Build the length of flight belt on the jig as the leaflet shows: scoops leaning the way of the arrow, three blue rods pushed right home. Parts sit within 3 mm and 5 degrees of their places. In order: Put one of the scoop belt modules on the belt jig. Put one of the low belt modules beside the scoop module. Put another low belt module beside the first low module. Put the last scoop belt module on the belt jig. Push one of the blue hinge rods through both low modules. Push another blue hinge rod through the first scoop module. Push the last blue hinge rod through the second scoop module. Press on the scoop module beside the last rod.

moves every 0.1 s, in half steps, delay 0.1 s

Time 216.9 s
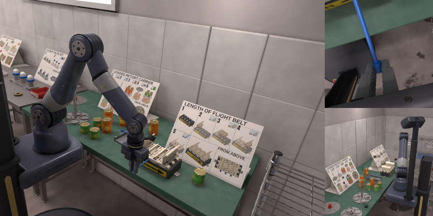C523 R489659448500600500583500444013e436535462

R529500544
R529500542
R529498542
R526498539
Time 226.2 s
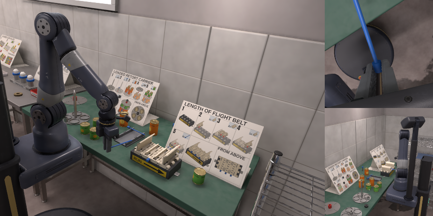C523 R458644457500600501571500429013e404522472

R570550453498478499500
R556554480498488499500
R532548499
R516536508
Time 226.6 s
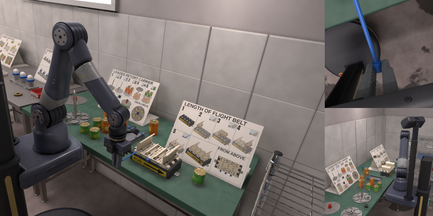C523 R472654446500600500582501443013e423528464

R506520506
hold
hold
hold
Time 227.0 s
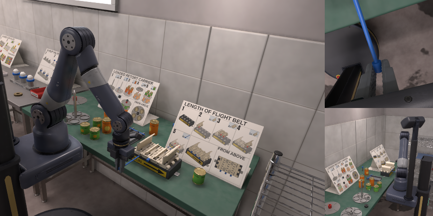C523 R474659447500600500583500444013e428531463

R504498506
R509498512
R509500516
R507500515
